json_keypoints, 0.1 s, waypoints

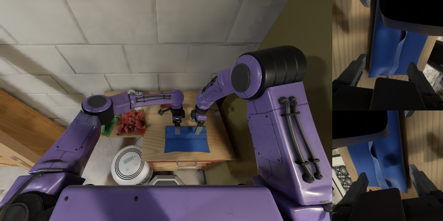R 444 -181 914, -28 9 -96, 96 -1 -28, 92. L 445 -68 916, -28 -9 -96, -96 1 28, 92. Base. Head 0 54. Camera 123 0 1531, 58 0 -81, 0 -100 0
{"right": {"points": [477.2, -191.3, 1028.8, 390.1, -180.5, 929.5, 498.0, -181.5, 898.3]}, "left": {"points": [477.8, -57.5, 1030.5, 390.8, -67.9, 931.2, 498.6, -68.8, 900.2]}, "base": [0.0, 0.0, 0.000], "head": [-0.001, 0.949]}

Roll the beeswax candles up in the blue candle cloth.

{"right": {"points": [462.8, -190.4, 1021.4, 383.9, -180.8, 915.4, 493.9, -181.0, 892.9]}, "left": {"points": [463.4, -58.4, 1023.1, 384.6, -67.9, 917.0, 494.6, -68.5, 894.7]}, "base": [0.3, 0.0, -0.001], "head": [-0.001, 0.946]}
